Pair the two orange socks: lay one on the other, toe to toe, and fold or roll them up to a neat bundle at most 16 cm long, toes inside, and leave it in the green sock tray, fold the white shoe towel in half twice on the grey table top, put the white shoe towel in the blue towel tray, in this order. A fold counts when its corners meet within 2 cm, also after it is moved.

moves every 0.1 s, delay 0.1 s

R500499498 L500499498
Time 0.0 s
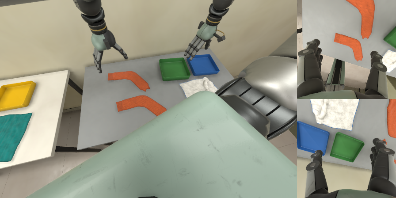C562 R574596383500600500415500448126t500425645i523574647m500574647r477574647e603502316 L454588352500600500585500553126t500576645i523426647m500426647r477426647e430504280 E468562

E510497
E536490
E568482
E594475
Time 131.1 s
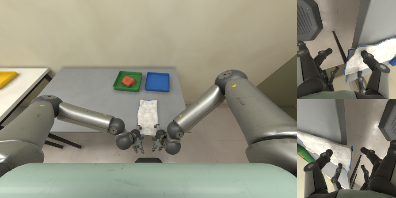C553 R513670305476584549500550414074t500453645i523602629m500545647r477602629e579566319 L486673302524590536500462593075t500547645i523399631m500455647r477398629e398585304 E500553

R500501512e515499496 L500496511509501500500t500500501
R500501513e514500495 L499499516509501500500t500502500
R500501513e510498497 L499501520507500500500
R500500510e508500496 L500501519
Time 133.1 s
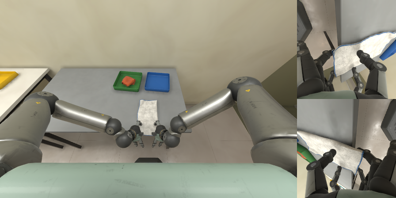C553 R513668311476584548500550413050t500464645i523602629m500532647r477602629e591571314 L486669311525584548501450587050t500535645i523400631m500468647r477398629e396581304 E500553

R500495497t500505500m500495500 L500496496t500495500m500505500
R500495497t500505500m500494500 L500495496t500495500m500505500
R500496497t500506500m500494500 L500495497t500495500m500506500
R500496497t500506500m500494500 L500496497t500495500m500506500
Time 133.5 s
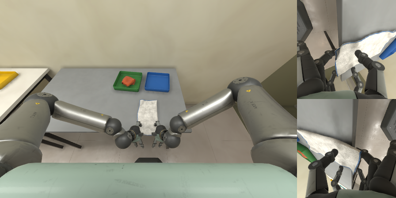C553 R513667310476584548500550413040t500469645i523602629m500527647r477602629e592571313 L486667309525584548501450587040t500531645i523400631m500473647r477398629e395581304 E500553

R500496497t500506500m500494500 L501496497t500495500m500506500
R501496496t500506500m500494500 L501497496t500495500m500506500
R501498496t500506500m500494500 L500499496t500495500m500506500
R500500496t500506500m500494500 L500500496t500495500m500506500
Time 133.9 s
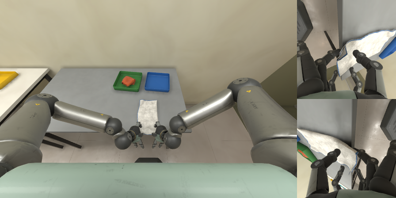C553 R513666309476584549500550413025t500476645i523602629m500519647r477602629e592572313 L486666308525584548501450587026t500525645i523400631m500481647r477398629e395582303 E500553

R499501496t500506500m500494500 L500500497t500495500m500506500
R499501496t500506500m500494500 L500501496t500495500m500506500
R500501496t500506500m500494500 L500501496t500495500m500506500
R500501496t500506500m500494500 L500501497t500495500m500506500
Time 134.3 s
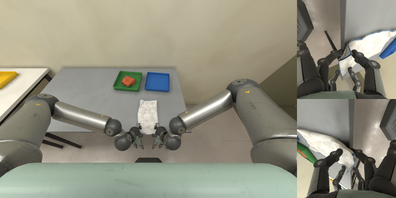C553 R513666307476584548500550413011t500483645i523602629m500512647r477602629e591573313 L486667307525584548501450587014t500519645i523400631m500487647r477398629e396583303 E500553

R500500497t500506500m500494500 L501501497t500495500m500506500
R500500497t500506500m500494500 L500501497t500495500m500506500
Rt500506500m500494500 Lt500495500m500506500
Rt500506499m500493499 Lt500495500m500506500
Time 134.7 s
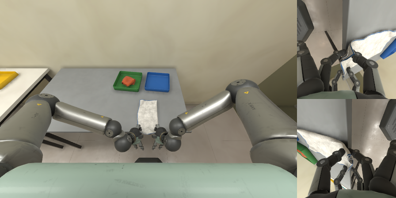C553 R513667307476584549500550413000t500489646i523602629m500507648r477602629e591573313 L486667306525584548501450587002t500514645i523400631m500494647r477398629e396583303 E500553

Rt500507499 Lt500495500m500506499
Rt500504499m500495498 Lt500494500
Rt500509496i500498502m500487494r500498502 Lt500495499m500504498
Rt500514494i500494505m500480490r500494505 Lt500493497i500499499m500512495r500501501
Rt500516492m500476487 Lt500488494i500502501m500520490r500506505
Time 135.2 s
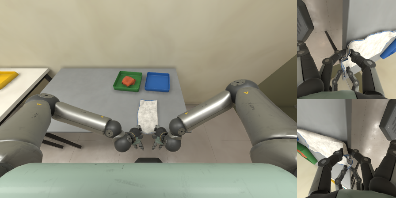C553 R513667307476584548500550413000t500489646i523601631m500506648r477601631e591573313 L486667306525584548501450587000t500512646i523400631m500494648r477398629e396582303 E500553

Ri500494505r500494505 Lt500484492i500505504m500525486
Ri500494505r500494505 Li500506505r500506505
Ri500493505r500493505 Li500505503r500506505
Ri500493505r500493505 Li500503502r500507505
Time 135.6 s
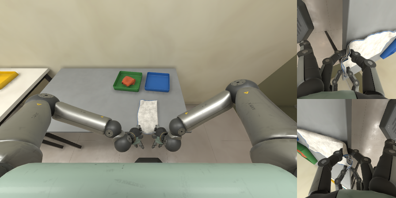C553 R513667307476584548500550413000t500490646i523594636m500506648r477594636e591573313 L486667306525584548501450587000t500512646i523407637m500495648r477404634e396582303 E500553

Ri500494504r500494504 Li500502502r500507505
Ri500494504r500494504 Li500506503r500507504
L501499499i500504502r500507504
R500496501 L501496500i500501500r500506504
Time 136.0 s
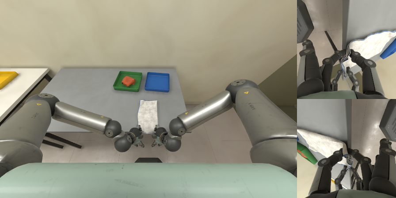C553 R513667307476584548500550413000t500490646i523586642m500506648r477586642e591573313 L486667306525584548501450587000t500512646i523415643m500495648r477413641e396583303 E500553

R500491503r500499500 L501491503r500506503
R500485508499500500500 L501485508499499500500e501506499
R500480514497501500500r500499500 L500480513497499500500r500502501e508496507
R501475519496501500500r500497501 L500475519496499501500r500503501e511485516
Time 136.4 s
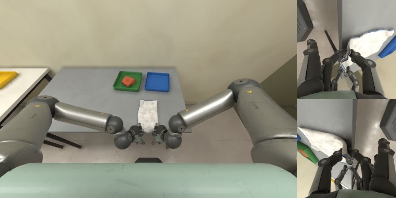C553 R513661310476585547500548412000t500490646i523585642m500506648r477584642e592570314 L486661310525585547500452588000t500512646i523417644m500495648r477419644e397584304 E500553

R501470525493501499500r500496502 L500469527494499502500e509473519
R500466531491500498500r500496502 L500465532491499502500e504465516
R500464535489500498500r500496502 L499464535489500502500e501453514
R500467536488501499500 L499467536488500502500r500501500e500454511
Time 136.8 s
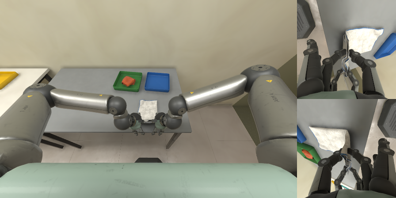C553 R513648323478591536500537407000t500490646i523585643m500506648r477580644e596554314 L486648323523591536500463593000t500512646i523417644m500495648r477422645e399569310 E500553

R500470538487501499500 L501470538487500502500m500525487e502461509
R500478538486500498500 L502478538486500502500e506469508
R500491539486500498500e490495504 L502490540486500502500t500485493e513477509
R499504539486500498500 L501503540486499502500e521490511
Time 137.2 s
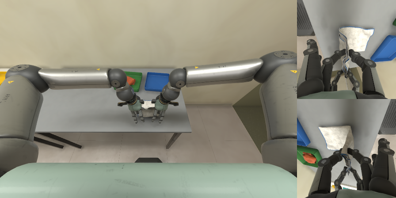C553 R513639340480597517499517401000t500490646i523585643m500506648r477578645e596547314 L486639340520597517500483598000t500512646i523417644m500495648r477423645e402555314 E500553

R499517536487500498500 L500516537488499502500e524503511
R499522532490500498500 L501522533490500501500e527507511
R500526527492501498500 L500526528491500502500
R499522523494501499500 L500523523493500502500
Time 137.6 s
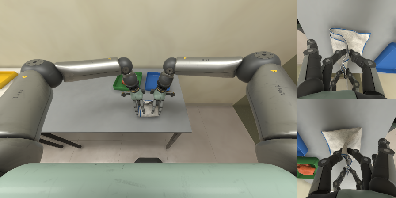C554 R513648354483599500499500400000t500490646i523585643m500506648r477578645e585551318 L486647354517599500500500600000t500512646i523417644m500494648r477423645e413556318 E500553

R500518515495500499500 L500518515496500501500
R500510509 L501510509498500500500
R500504503 L500504503
R500500499
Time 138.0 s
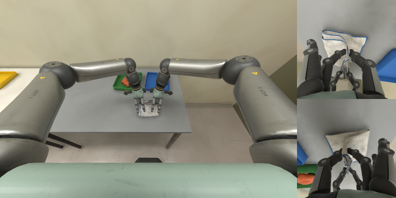C554 R513653359484599495499495400000t500490646i523585643m500506648r477578645e579554319 L486653359516599495500505600000t500512646i523417644m500494649r477423645e419559319 E500553

hold
hold
hold
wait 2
R500500500499500500500
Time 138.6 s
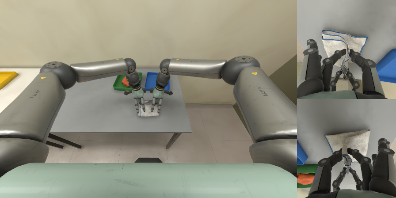C554 R513653359484599496499496400000t500490646i523585643m500506648r477578645e579554320 L486653359516599495500505600000t500512646i523417644m500494649r477423645e419559320 E500553

hold
hold
hold
R501498501500500499500 L500499502500500501500
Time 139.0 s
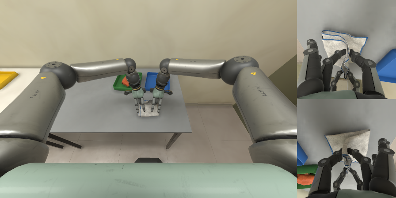C554 R513653359484599495499495400000t500490646i523585643m500506648r477578645e578554320 L486653359516599495500505600000t500512646i523417644m500494649r477423645e419559320 E500553

R501498503 L500499505499500501500
R500500507499500498500 L501499510499500501500
R500503509 L501501514499500502500
R499508508 L501506515499500502500
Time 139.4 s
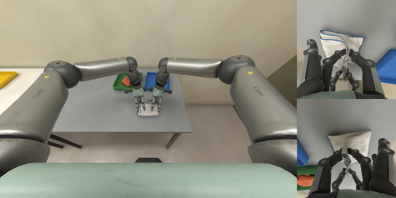C553 R513654362486599494499493400000t500490646i523585643m500506648r477578645e575554321 L487653363515599494500506600000t500512646i523417644m500494649r477423645e422559321 E500553

R501513507 L500511513
R501514505 L500514509
R501513504 L501515507
R500512503 L501515504
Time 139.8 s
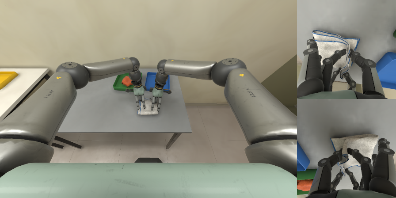C554 R513660365486599493499493400000t500490646i523585643m500506648r477578645e570557321 L487659368513599493500507600000t500512646i523417644m500494649r477423645e432561321 E500553

R500511502 L500513503
R500508501 L500509501
R500504500 L500505500
R500501499 L500502499
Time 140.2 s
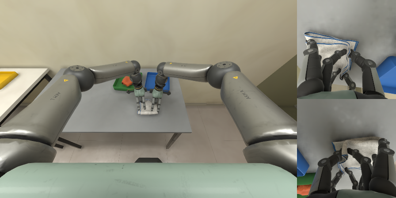C554 R513664366486599493499493400000t500490646i523585643m500506648r477578645e569560321 L487664370513599493500507600000t500512646i523417644m500494649r477423645e434564321 E500553

hold
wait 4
L499499498
hold
hold
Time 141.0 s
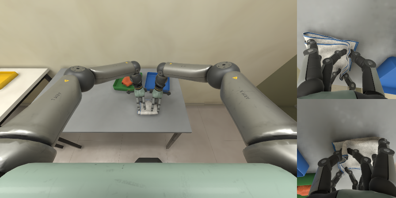C554 R513664366486599494499494400000t500490646i523585643m500506648r477578645e568560321 L487664370513599493500507600000t500512646i523417644m500494649r477423645e434564321 E500553

hold
R499500500 L500499501
R499501501499500500500 L499499503
L499499502499500499500
hold
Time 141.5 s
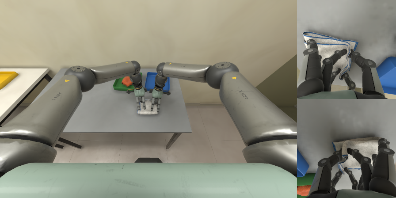C554 R513664367486599493499493400000t500490646i523585643m500506648r477578645e567560321 L487664371513599493500507600000t500512646i523417644m500494649r477423645e435564321 E500553

hold
hold
hold
R500498500501500500500i500501499 L500499499502500501500i500495497m500524487r500499500
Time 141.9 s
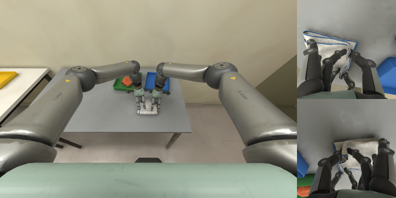C554 R513664367486599493499493400000t500490646i523585643m500506648r477578645e567560321 L487664371514599492500508600000t500512646i523417644m500494649r477423645e435564321 E500553

R500497502503499500500t500506496i500505497m500488493r500506497 L500498500503501501500t500494496i500489493m500512492r500493497
R500497502t500488499i500509494m500511498r500514492 L500498501503501500500t500511499i500484489m500489498r500486493
R500497502502500500500t500475499i500510493m500527499r500523485 L500498502502500500500t500523499i500489492m500473498r500483490
R500497502502500500500t500473500i500513489m500530500 L500498502502500500500t500526500m500469499r500487491
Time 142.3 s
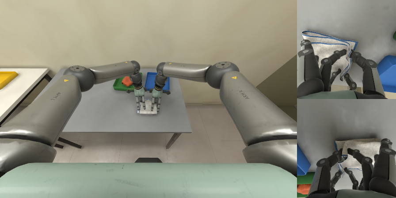C554 R513664368486599496500496400016t500481645i523592638m500515647r477591638e568560321 L487664372513599496501504600015t500519645i523405636m500486646r477410639e434564321 E500553

R500498502502500500500t500481500m500521500r500511491 L500497502502500500500t500518500i500496497m500478500r500487490
R500498502503500500500i500507494 L500497502502500500500t500509500i500496497m500490500
R500497502t500497500m500502500r500502498 L500497502503500500500t500503500i500496497
R500497502502500500500r500504496 L500497501i500496496
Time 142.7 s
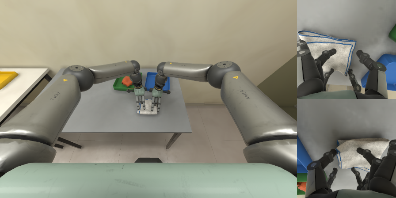C554 R513663370486599499500499400054t500463645i523602629m500535647r477599632e569559321 L487663373513599499501501600054t500536645i523401633m500465646r477398630e433563321 E500553

R500497502502500500500r500504496 L499497501502500500500i500496496
R500498502502500500500 L500498502502500500500
R500498502502500500500r500504496 L500498502502500500500
R500499501503500500500r500504496 L500499501502500500500
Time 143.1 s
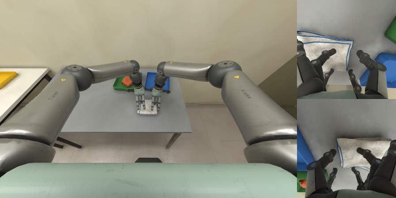C554 R513662371486599502500502400054t500463645i523603629m500535647r477600632e569559321 L487663375513599502501498600054t500536645i523398629m500465647r477398629e432563321 E500553

R501498502 L500499501502500500500
R500498502502500500500 L500498502502500500500
R500498502502500500500 L500498502503500500500
R500499501502500500500 L500498502
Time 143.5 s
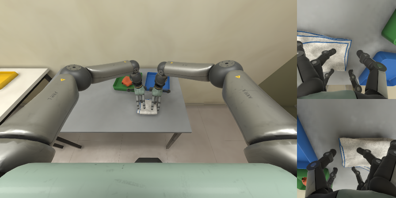C554 R513662373486599505500505400054t500463645i523603629m500535647r477600632e570559321 L487662376513599505501494600054t500536645i523397629m500465647r477398629e431563321 E500553

R500499501502500500500 L500499501502500500500
L500499500
hold
R500499499
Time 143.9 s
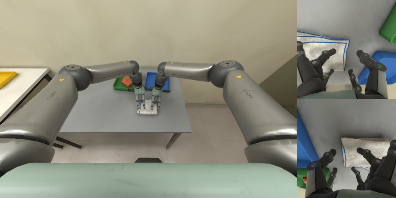C554 R513662374486599507500507400054t500463645i523603629m500535647r477600632e571559321 L487662377513599507501493600054t500536645i523397629m500465647r477398629e431563321 E500553

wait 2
R500503499499501500500 L500503500499499499500
R500508500498501500500 L499507500497499499500
R500509500497500500500 L500509500496500500500
R500507500497500500500 L500508500497500500500
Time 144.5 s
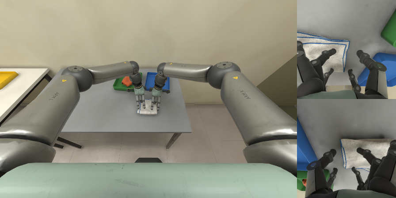C554 R513664374486599505499505400054t500463645i523603629m500535647r477600632e569560321 L487664377514599504500496600054t500536645i523397629m500465647r477398629e432564321 E500553

R500506499498500500500 L500506499498500500500
R500504498499500500500 L500504498
R499502498 L500502498499500500500
R500501499 L500502498
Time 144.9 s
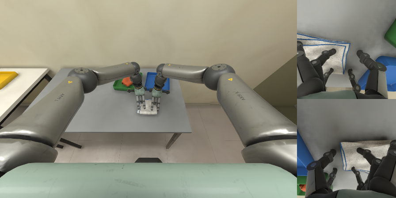C554 R513667374486599502499502400054t500463645i523603629m500535647r477600632e566562321 L487667378514599501500499600054t500536645i523397629m500465646r477398629e437566321 E500553

R500501499
hold
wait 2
R500500497m500501500 L500501497m500499501
R500500494 L500500494
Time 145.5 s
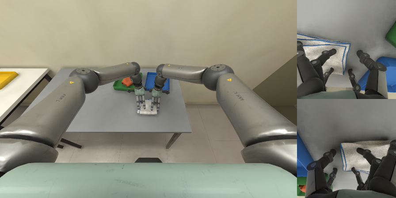C553 R513667374486599502499502400054t500463645i523603629m500535647r477600632e565563321 L487668378514599500500500600053t500536645i523397629m500466646r477398629e438566321 E500553

R500500488 L500500488m500498501
R501500482m500502500 L500500481
R501500477500501500500 L500501476m500496501
R500500472 L500501472
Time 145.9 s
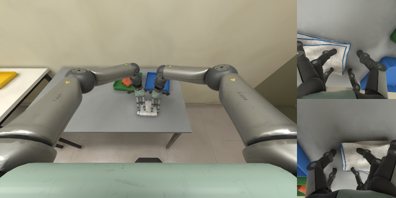C554 R513668368486599502499502400053t500463645i523603629m500534646r477600632e571562320 L487667372514599500500499600052t500536645i523397629m500467646r477398629e430566321 E500553

R500500470 L500500469
R501500470m500502500 L499501468500501500500m500495501
R501500470 L500501468
R500501469m500502500 L500501468
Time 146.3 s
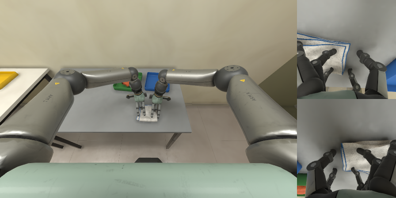C553 R513668356486599502499502400054t500463645i523603629m500535646r477600632e579563319 L487667360514599500501499600053t500536645i523397629m500466647r477398629e421567319 E500553

R500501469 L500501468
R501500470 L500501469m500496501
R500500472m500503501 L500501471
R500501475500501500500 L500501474
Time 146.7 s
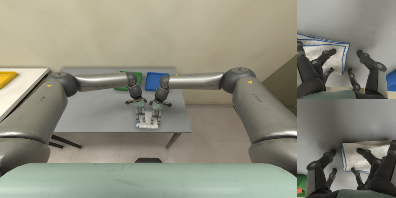C553 R513668345486599502499501400053t500463645i523603629m500534646r477600632e583564318 L487667349514599500501499600053t500536645i523397629m500465647r477398629e417568318 E500553

R500501480 L500501478m500496501
R501501486m500503501 L500501485m500496501
R501498492 L500499491500501500500
R500495497 L500495495
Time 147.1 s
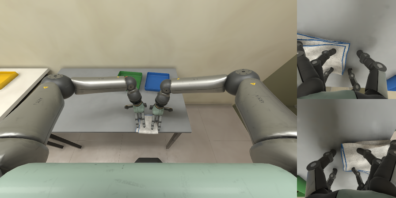C553 R513668337486599502498501400054t500463645i523603629m500535646r477600632e586565317 L487667341514599500501499600054t500536645i523397629m500465647r477398629e413569316 E500553

R499490499m500502501 L500490498
R499485499m500499500 L500486499m500500499
R500487500 L501487499m500503499
R500493499
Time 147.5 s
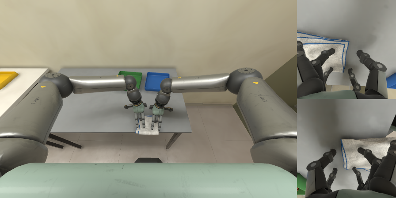C554 R512664336486599502498501400056t500463645i523603629m500537647r477600632e587563316 L487664339514599500502500600057t500536645i523397629m500462647r477398629e412568316 E500553

Rm500499500 L500498499
hold
hold
R500497495502500500500t500496500m500503500 L499497494503500500500t500504500m500497500
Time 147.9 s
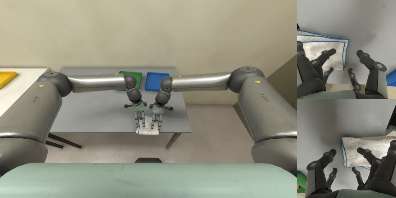C553 R512663336486599502498501400055t500463645i523603629m500536647r477600632e587562317 L488662340514599500502499600054t500536645i523397629m500464647r477398629e412567316 E500553

R500494489505499501500t500493500m500506500 L498494487506500499500t500507500m500493500
R500489481509499502500t500490500m500510500 L497490477509500498500t500510500m500490500
R500485474512499503500t500488500m500511500 L496487470512500498500t500512500m500489500
R500485470514499503500t500490500m500510500 L495486466514500497500t500510500m500491500
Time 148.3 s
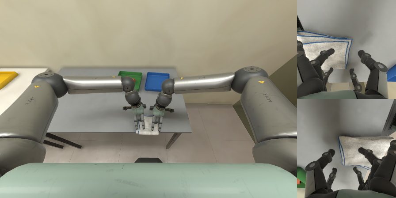C554 R512660331485598509499508400065t500458645i523603629m500541647r477600632e590561315 L487660335516598508502492600065t500542645i523397629m500459647r477398629e408566314 E500553

R501488469515499502500 L495488464515501497500t500507500
R501494468515499502500 L495494464515501497500
R500499469515499503500 L495500465515500497500
R500503470514499503500e490515502 L496503466514500497500e499516495
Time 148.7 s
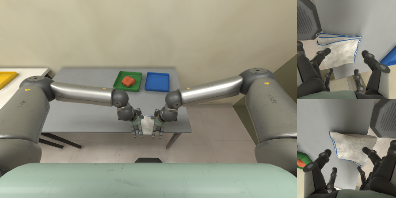C553 R512655319481594530499530405083t500449645i523603629m500550647r477600632e594562314 L485656321520594529502470595083t500551645i523397629m500450647r477398629e400568311 E500553

R500504473513499503500e485516503 L496503469513500497500
R500503479510499502500e485516503 L497503477510500498500
R500501486507499501500e487512502 L498502484507501499500
R500500493 L500500492
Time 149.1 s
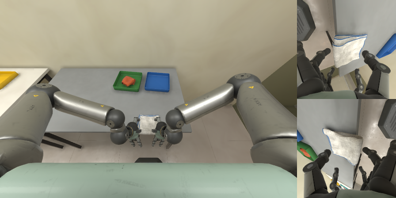C553 R512656308476585547500548412084t500448645i523603629m500550647r477600632e587570316 L483657308524585547500451587084t500552645i523397629m500450647r477398629e400576309 E500553

R500500497501500500500 L500500497501500500500
hold
hold
hold
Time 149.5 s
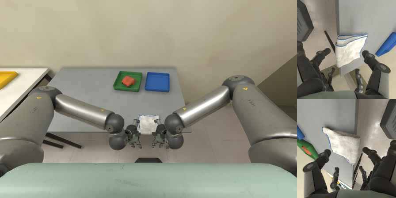C553 R512657307476584548500550413084t500448645i523603629m500551647r477600632e586570316 L483657307524584549501450587084t500552645i523397629m500450647r477398629e400577308 E500553

hold
L501499499
L502499499
hold
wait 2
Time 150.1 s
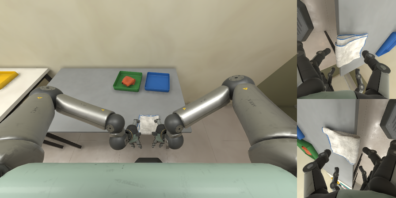C553 R512657307476584548500550413084t500448645i523603629m500551647r477600632e586570316 L483657307524584548501450587084t500552645i523397629m500450647r477398629e401577309 E500553

R499505499 L502505500
R498512500 L504512501
R498521502 L507520503
R498525504e510501496 L508524506e500497501
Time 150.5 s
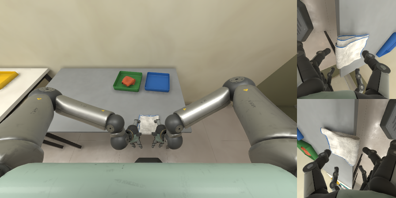C553 R512661308476584548500550413084t500448645i523603629m500551647r477600632e590573314 L484661308524584549501450587084t500552645i523397629m500450647r477398629e399579307 E500553

R499520510e505492500 L507520511e504491505
R499512515e502488502 L504512516
R500505514 L502505514
R500501509 L500501509
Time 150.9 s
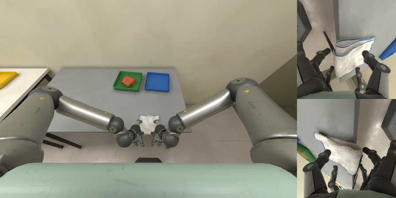C553 R512669313476584549500550413084t500448645i523603629m500551647r477600632e591570314 L486669313524584549501450586084t500552645i523397629m500450647r477398629e400577309 E500553

R500499504 L500499504
hold
hold
hold
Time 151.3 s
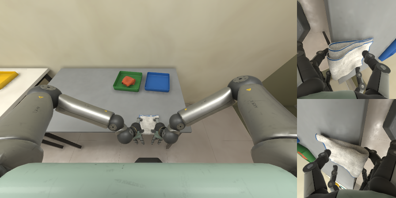C553 R512669315476584549500550413084t500448645i523603629m500551647r477600632e591569314 L486669315524584549501450587084t500552645i523397629m500450647r477398629e400576309 E500553

R500499497t500505500m500498500r500503497 L501499497t500495500m500503500
R500499496t500506500m500496500 L501499495t500493500m500504500
R500499495 L500498495t500494500m500504500
R500498495t500502500m500496500 L500498496t500497500m500505500
R500497496m500496500 L500497496m500505500
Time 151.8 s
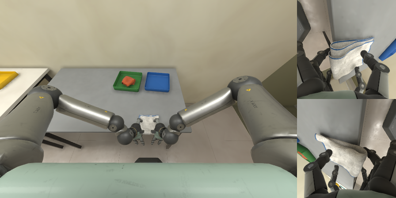C553 R512669314476584549500550413076t500453645i523603629m500547647r477599632e591570314 L486669314524584549501450586075t500546645i523397629m500454647r477398629e400576309 E500553

R500497497m500496500 L500497496m500505500
R500497497t500502500m500496500 L500497497t500498500m500505500
R500496497t500503500m500496500 L500497497t500497500m500505500
R501496497m500495500 L500497496t500496500m500505500
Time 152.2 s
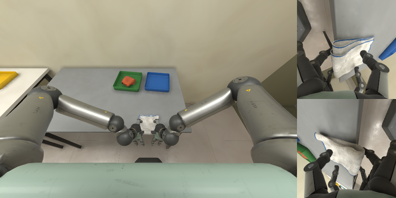C553 R512668312476584548500550413071t500454645i523603629m500543647r477599632e591570314 L486668313524584548501450587068t500545645i523397629m500459647r477398629e400577308 E500553

R500497496t500503500m500495500 L500497496t500496500m500505500
R500497496t500504500m500495500 L501497496t500496500m500505500
R500497496t500504500m500495500 L500497496t500495500m500505500
R500497497t500504500m500495500 L500497496t500495500m500505500
